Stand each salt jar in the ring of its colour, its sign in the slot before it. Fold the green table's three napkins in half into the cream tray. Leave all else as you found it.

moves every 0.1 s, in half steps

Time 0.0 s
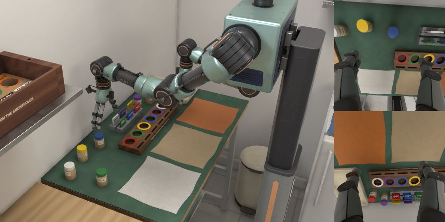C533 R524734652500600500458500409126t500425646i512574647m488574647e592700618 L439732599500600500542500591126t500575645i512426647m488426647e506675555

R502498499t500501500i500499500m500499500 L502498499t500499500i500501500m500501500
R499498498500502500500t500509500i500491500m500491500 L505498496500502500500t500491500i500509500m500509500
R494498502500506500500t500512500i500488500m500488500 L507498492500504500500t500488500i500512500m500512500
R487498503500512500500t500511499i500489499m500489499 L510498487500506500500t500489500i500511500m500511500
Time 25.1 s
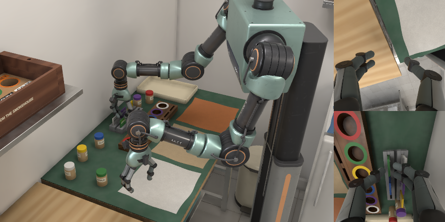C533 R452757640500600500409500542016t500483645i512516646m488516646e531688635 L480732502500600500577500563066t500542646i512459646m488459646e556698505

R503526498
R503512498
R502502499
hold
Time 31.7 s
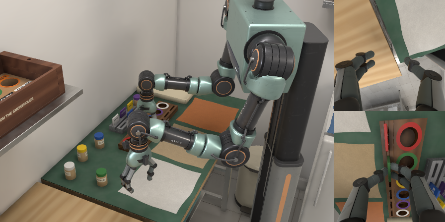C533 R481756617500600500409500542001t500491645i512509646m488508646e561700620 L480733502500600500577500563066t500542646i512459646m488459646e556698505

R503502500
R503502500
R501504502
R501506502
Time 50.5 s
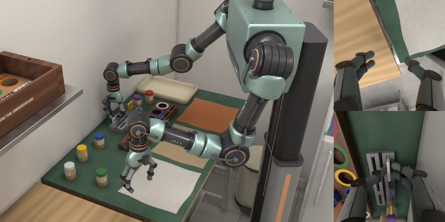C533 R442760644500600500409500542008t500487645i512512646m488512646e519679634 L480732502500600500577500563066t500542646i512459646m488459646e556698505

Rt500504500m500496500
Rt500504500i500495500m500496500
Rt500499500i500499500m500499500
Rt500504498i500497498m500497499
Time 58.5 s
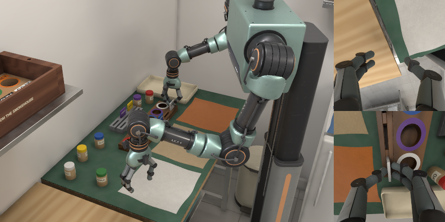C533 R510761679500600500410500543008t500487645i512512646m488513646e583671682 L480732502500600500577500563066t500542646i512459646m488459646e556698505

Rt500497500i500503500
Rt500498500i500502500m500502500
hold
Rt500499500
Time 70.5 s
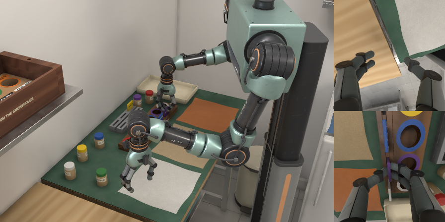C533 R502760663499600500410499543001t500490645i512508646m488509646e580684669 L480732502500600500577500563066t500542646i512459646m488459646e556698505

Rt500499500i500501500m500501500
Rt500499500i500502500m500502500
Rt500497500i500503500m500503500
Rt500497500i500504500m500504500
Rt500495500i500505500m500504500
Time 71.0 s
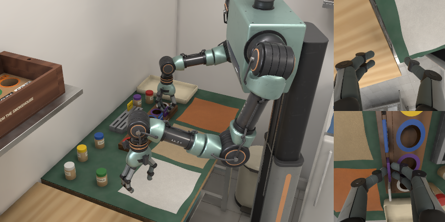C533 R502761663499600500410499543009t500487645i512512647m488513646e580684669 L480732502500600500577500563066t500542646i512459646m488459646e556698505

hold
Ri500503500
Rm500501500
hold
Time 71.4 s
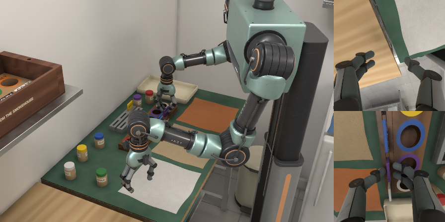C533 R502761663499600500410499543015t500483645i512516647m488515646e580684669 L480732502500600500577500563066t500542646i512459646m488459646e556698505

hold
hold
hold
hold
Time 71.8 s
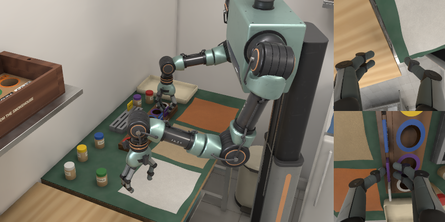C533 R502761663499600500410499543015t500483645i512516647m488515646e580684669 L480732502500600500577500563066t500542646i512459646m488459646e556698505

R502494499
R502488499
R502480499
R503472500
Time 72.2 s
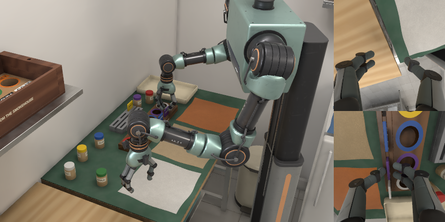C533 R502758663499600500410499543015t500483645i512516647m488515646e580683670 L480732502500600500577500563066t500542646i512459646m488459646e556698505

R503470498
R503476498
R502486499
hold
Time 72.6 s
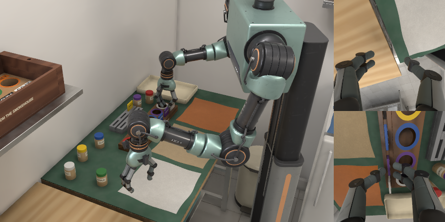C533 R502754663499600500410499543015t500483645i512516647m488515646e580680673 L480732502500600500577500563066t500542646i512459646m488459646e556698505

R502496499
hold
hold
hold
R494496502
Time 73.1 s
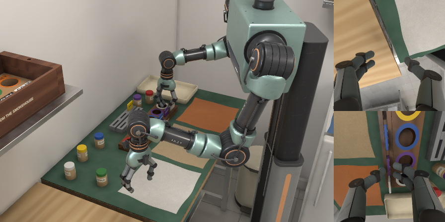C533 R502754663499600500410499543015t500483645i512516647m488515646e580680673 L480732502500600500577500563066t500542646i512459646m488459646e556698505

R482494503
R466490508
R453486511
R443484514499500498500
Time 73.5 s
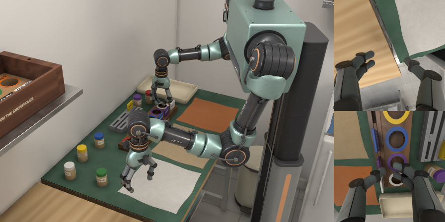C533 R495752665499600500410500543015t500483645i512516647m488515646e575682671 L480732502500600500577500563066t500542646i512459646m488459646e556698505

R434484515
R428484518
R428488518
R429490519501498502500
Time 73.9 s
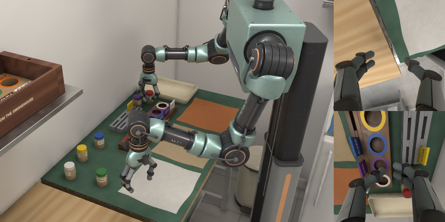C533 R480750669500600499410501543015t500483645i512516647m488515646e561685667 L480732502500600500577500563066t500542646i512459646m488459646e556698505

R429492519
R429496519
R428502518
R432510517
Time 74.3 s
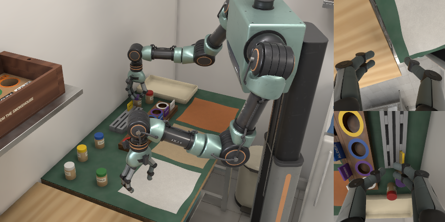C533 R465750674500600499410500543015t500483645i512516647m488515646e545685661 L480732502500600500577500563066t500542646i512459646m488459646e556698505

R437518516
R462530509
R484540502
R501538502
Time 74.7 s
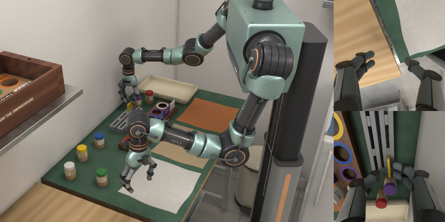C533 R457757675500600499410501543015t500483645i512516647m488515646e533682656 L480733502500600500577500563066t500542646i512459646m488459646e556698505

R504528499
R504512499
hold
R502498499
R502498499
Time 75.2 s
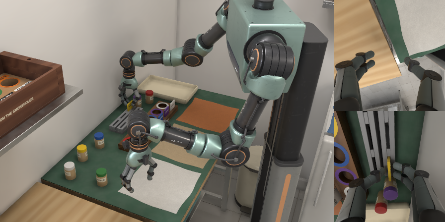C533 R457760676500600500410500543015t500483645i512516647m488515646e532682654 L480732502500600500577500563066t500542646i512459646m488459646e556698505

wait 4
R503496498
hold
hold
hold
Rt500504500i500495500m500496500
hold
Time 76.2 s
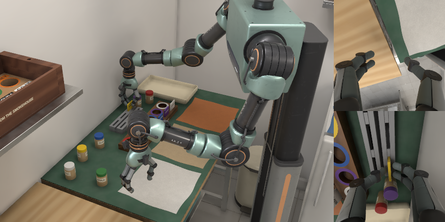C533 R458760675500600500410500543011t500485645i512514647m488514646e532682654 L480732502500600500577500563066t500542646i512459646m488459646e556698505

Rt500504500i500495500m500496500
Rt500504500i500495500m500496500
Rt500504500i500495500m500496500
Rt500504500i500494499m500496500
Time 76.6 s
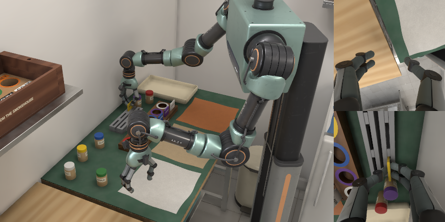C533 R457760675500600500410500543003t500489646i512509647m488510647e532682654 L480732502500600500577500563066t500542646i512459646m488459646e556698505

Rt500501500i500498499m500499500
Rt500505497i500496497m500497498
Rt500510495i500492496m500493497
Rt500513494i500490496m500491496
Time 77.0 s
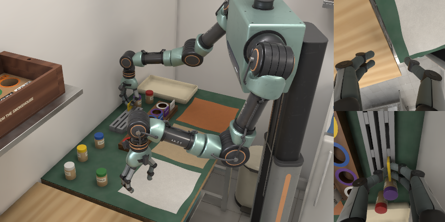C533 R457760675500600500410500543002t500490645i512508646m488509646e532682654 L480732502500600500577500563066t500542646i512459646m488459646e556698505

Rt500511495
Rt500511495
hold
hold
R504488499
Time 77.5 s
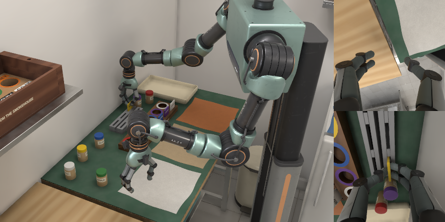C533 R457760675500600500410500543001t500490645i512508646m488509646e532682654 L480732502500600500577500563066t500542646i512459646m488459646e556698505

R504476499
R502460499
R503446498
R509436488
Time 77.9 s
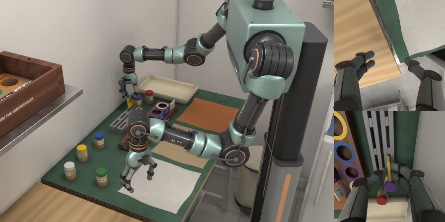C533 R458753675500600500410500543001t500490645i512508646m488509646e535682657 L480732502500600500577500563066t500542646i512459646m488459646e556698505

R519436478500498497500
R530454460
R540476444
R549492435
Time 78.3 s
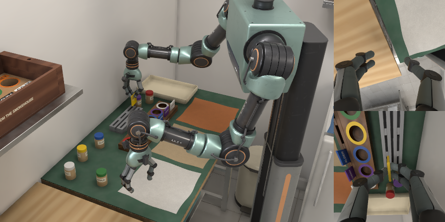C533 R464744666501600500409500542001t500490645i512508646m488509646e542685658 L480732502500600500577500563066t500542646i512459646m488459646e556698505

R550496437
R549498435
R549500435
R547500436
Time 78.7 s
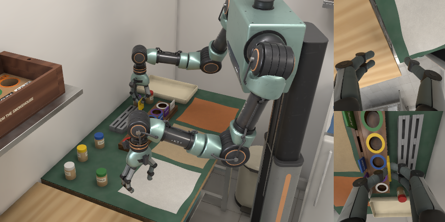C533 R474744653501600500409500542001t500490645i512508646m488509646e552690654 L480732502500600500577500563066t500542646i512459646m488459646e556698505

R548500438
R548500438
R548500438
R547506436
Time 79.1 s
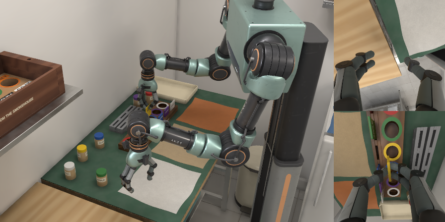C533 R483744641500600500409500542001t500490645i512508646m488509646e561695647 L480732502500600500577500563066t500542646i512459646m488459646e556698505

R543512442
R536528455
R522538473
R510538487
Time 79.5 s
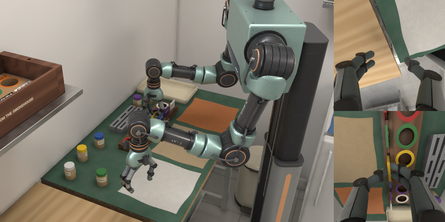C533 R489751632501600500409501542001t500490645i512508646m488509646e567698638 L480732502500600500577500563066t500542646i512459646m488459646e556698505

R502528496
R503518500
R501508502
R503504500
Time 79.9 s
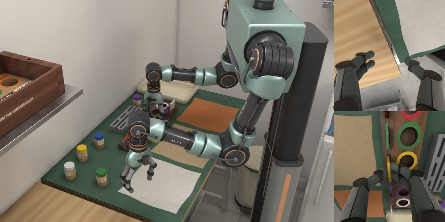C533 R489754632501600500409501542001t500490645i512508646m488509646e568698637 L480732502500600500577500563066t500542646i512459646m488459646e556698505

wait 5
R500498500
hold
hold
hold
hold
R500500500500502500500
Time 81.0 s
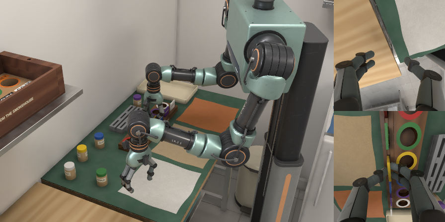C533 R488755632501600500409501542001t500490645i512508646m488509646e568698637 L480732502500600500577500563066t500542646i512459646m488459646e556698505

hold
R500502500500502500500
hold
R502502499
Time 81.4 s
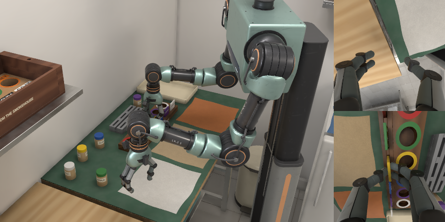C533 R488755632501600500410501543001t500490645i512508646m488509646e567698637 L480732502500600500577500563066t500542646i512459646m488459646e556698505

R502504499
R503504500
R503502500
R503502500
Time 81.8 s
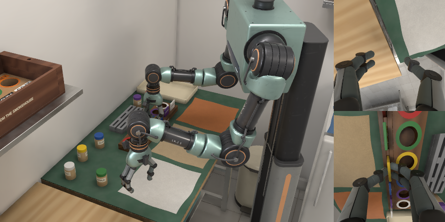C533 R488756632501600500410501543001t500490645i512508646m488509646e567698636 L480732502500600500577500563066t500542646i512459646m488459646e556698505

R502504499
R502506499
R502508499
R503508500
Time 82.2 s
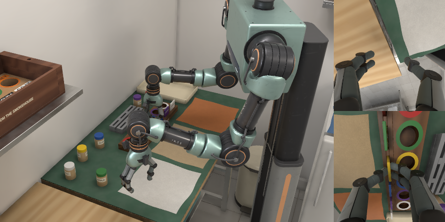C533 R488758632501600500410501543001t500490645i512508647m488509646e567699636 L480732502500600500577500563066t500542646i512459646m488459646e556698505

R503508500
R503508500
R502506499
R502504499
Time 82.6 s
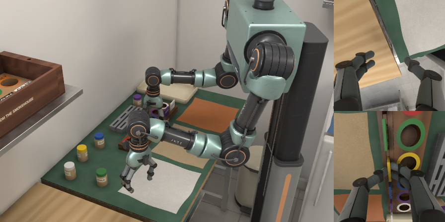C533 R488760632501600500410501543001t500490645i512508647m488509646e567699636 L480732502500600500577500563066t500542646i512459646m488459646e556698505

R502504499
R502504499
R502504499
hold
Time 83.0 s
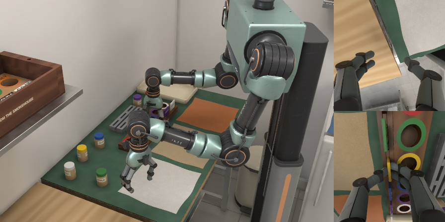C533 R488760632501600500410501543001t500490645i512508647m488509646e567699635 L480732502500600500577500563066t500542646i512459646m488459646e556698505

R502498499
hold
hold
hold
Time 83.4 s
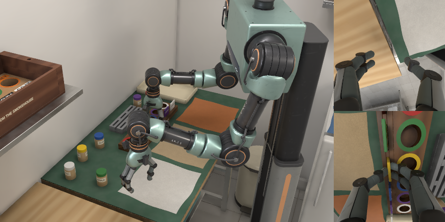C533 R488760632501600500410501543001t500490645i512508647m488509646e567699635 L480733502500600500577500563066t500542646i512459646m488459646e556698505

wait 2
Rt500509496i500492497
Rt500504499i500497499m500497499
Rt500499500i500501500m500501500
Rt500498500i500502500m500502500
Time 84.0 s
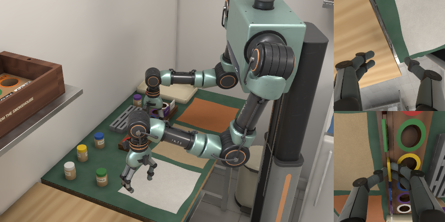C533 R488760632501600500410501543003t500490645i512509647m488510646e567699635 L480732502500600500577500563066t500542646i512459646m488459646e556698505

Rt500497500i500503500m500503500
Rt500496500i500504500m500504500
Rt500496500i500505500m500504500
R503498500t500497500m500503500
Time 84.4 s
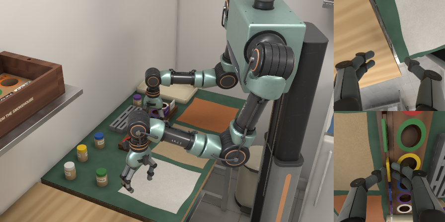C533 R488761632501600500410501543009t500486645i512512647m488513646e567699635 L480733502500600500577500563066t500542646i512459646m488459646e556698505

Rt500498500i500503500m500502500
hold
hold
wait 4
R502494499
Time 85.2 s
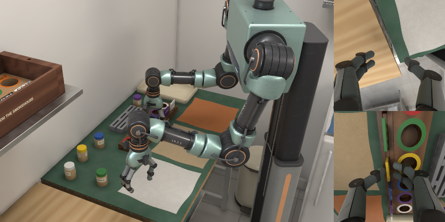C533 R488761632501600500410501543015t500483645i512516647m488516646e567699635 L480732502500600500577500563066t500542646i512459646m488459646e556698505

R502488499
R502478499
R503470500
R503472500
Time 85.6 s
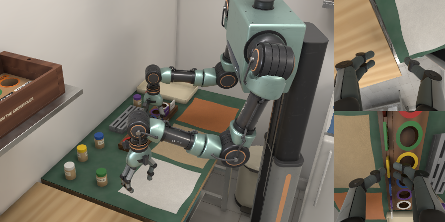C533 R488756632501600500410501543015t500483645i512516647m488516646e567699636 L480732502500600500577500563066t500542646i512459646m488459646e556698505

R501478502
R500486500
hold
R502498499
hold
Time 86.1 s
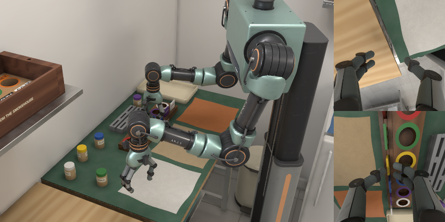C533 R488754632501600500410501543015t500483645i512516647m488516646e567698637 L480732502500600500577500563066t500542646i512459646m488459646e556698505

hold
hold
R499496511t500493500i500507499m500507500
R494494522t500484500i500515499m500516500
R486490538t500480500i500520500m500520500
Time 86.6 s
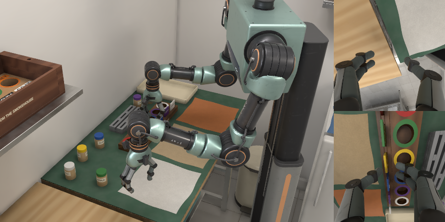C533 R487754634501600500410501543028t500477645i512522646m488522646e566698639 L480732502500600500577500563066t500542646i512459646m488459646e556698505

R481488550
R474486565501500502500
R470484573
R468484580
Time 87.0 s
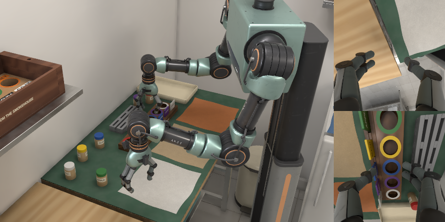C533 R481751649501600500410500543057t500462645i512537647m488536646e562694650 L480732502500600500577500563066t500542646i512459646m488459646e556698505

R469484582
R471488580
R472492579
R471494580500498503500
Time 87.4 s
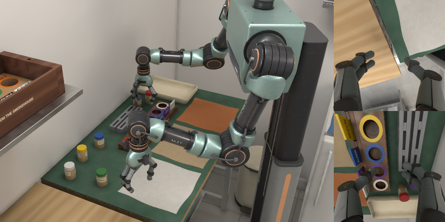C533 R475749666501600500410500543057t500462645i512537647m488537646e555688660 L480732502500600500577500563066t500542646i512459646m488459646e556698505

R471496580
R471500580
R471502580
R473506576
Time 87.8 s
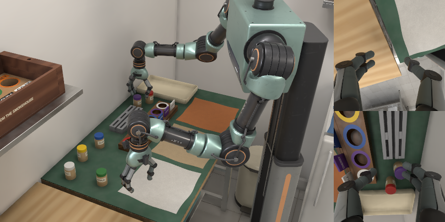C533 R469750683500600499409500542057t500462645i512537647m488537646e548682666 L480732502500600500577500563066t500542646i512459646m488459646e556698505

R475512572
R483530553
R492544526
R501544504
